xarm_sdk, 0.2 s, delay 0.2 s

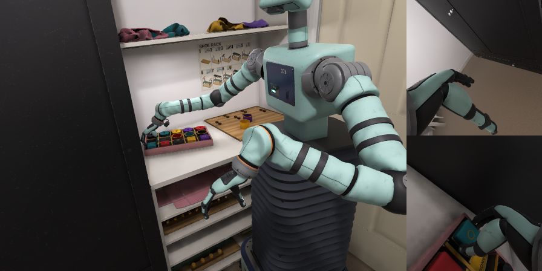R 588 -429 52, 0 -3 -100, 100 -3 0, 41, tips 13 11 105, 18 65 105, 3 65 105. L 417 310 163, 0 0 -100, -100 0 0, 81, tips 13 10 103, 18 -89 104, 3 -90 105. Base. Camera 554 799 590, -18 -90 -40, -97 24 -9
right.set_servo_cartesian([588.3, -429.0, 52.4, 179.9, 1.9, 88.1])
right.set_gripper_position(437)
right.move_thumb(12.7, 10.7, 104.5)
right.move_index(17.9, 64.7, 105.2)
right.move_middle(3.3, 64.6, 105.5)
left.set_servo_cartesian([417.1, 309.7, 162.6, 179.9, 0.0, -90.0])
left.set_gripper_position(850)
left.move_thumb(12.7, 10.3, 103.3)
left.move_index(17.8, -89.0, 104.3)
left.move_middle(3.5, -89.5, 105.2)
base.move(0.0, 0.0, 0.0)

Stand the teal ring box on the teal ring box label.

right.set_servo_cartesian([588.3, -428.9, 51.7, 179.9, 1.9, 88.1])
right.set_gripper_position(502)
right.move_thumb(13.0, 7.4, 104.6)
right.move_index(17.9, 68.6, 105.3)
right.move_middle(3.3, 68.4, 105.6)
left.set_servo_cartesian([417.0, 309.7, 162.7, 180.0, -0.1, -90.0])
base.move(0.1, -0.2, 0.0)
